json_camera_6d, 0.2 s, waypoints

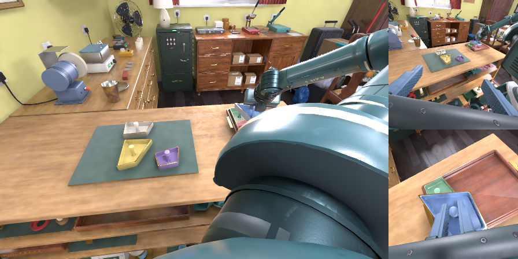R 245 -92 692, 12 18 98, 98 13 -14, 17. L -434 171 -5, 42 -34 84, 87 40 -28, 110. Base. Head -52 40. Camera 492, 0 -77 -64
{"right": {"position": [0.245, -0.092, 0.692], "rotation": [0.148, -0.975, 0.164, 0.982, 0.126, -0.140], "gripper": 0.017}, "left": {"position": [-0.434, 0.171, -0.005], "rotation": [0.242, -0.853, -0.462, 0.875, 0.398, -0.277], "gripper": 0.110}, "base": [0.000, 0.000, 0.000], "head": [-0.915, 0.697]}

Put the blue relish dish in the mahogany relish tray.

{"right": {"position": [0.293, -0.095, 0.698], "rotation": [0.155, -0.974, 0.163, 0.980, 0.132, -0.146], "gripper": 0.000}, "left": {"position": [-0.434, 0.171, -0.005], "rotation": [0.242, -0.853, -0.462, 0.875, 0.398, -0.276], "gripper": 0.110}, "base": [0.000, 0.000, 0.000], "head": [-0.912, 0.696]}
